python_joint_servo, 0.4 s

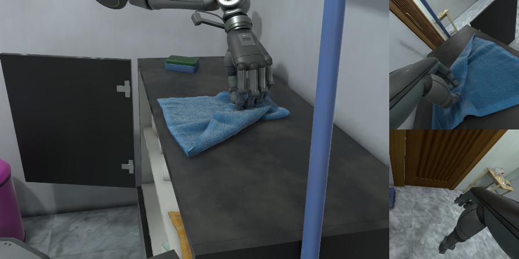R joints 20 36 83 34 -66 2, 688 -495 870, 0 0 -100, 100 0 0, 114, tips 18 -13 147, 25 124 148, 5 125 149, -15 125 145, -33 123 122. L joints 11 43 79 75 -67 -56, 578 502 824, 3 -3 -100, -70 71 -5, 20, tips 18 -37 148, 25 -74 149, 5 -74 149, -15 -75 145, -33 -78 130. Torso joints 833. Camera 856 -268 1162, -40 79 -46, 88 47 4
right.servo_j([0.350, 0.622, 1.449, 0.599, -1.159, 0.035])
right.gripper.move(0.114)
right.move_thumb(0.018, -0.013, 0.147)
right.move_index(0.025, 0.124, 0.148)
right.move_middle(0.005, 0.125, 0.149)
right.move_ring(-0.015, 0.125, 0.145)
right.move_little(-0.033, 0.123, 0.122)
left.servo_j([0.185, 0.752, 1.374, 1.302, -1.173, -0.979])
left.gripper.move(0.020)
left.move_thumb(0.018, -0.037, 0.148)
left.move_index(0.025, -0.074, 0.149)
left.move_middle(0.005, -0.074, 0.149)
left.move_ring(-0.015, -0.075, 0.145)
left.move_little(-0.033, -0.078, 0.130)
torso.move(0.833)

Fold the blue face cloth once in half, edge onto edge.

left.servo_j([0.185, 0.752, 1.373, 1.302, -1.172, -0.979])
left.gripper.move(0.011)
left.move_thumb(0.018, -0.043, 0.148)
left.move_index(0.025, -0.068, 0.149)
left.move_middle(0.005, -0.069, 0.149)
left.move_ring(-0.015, -0.070, 0.145)
left.move_little(-0.033, -0.073, 0.130)
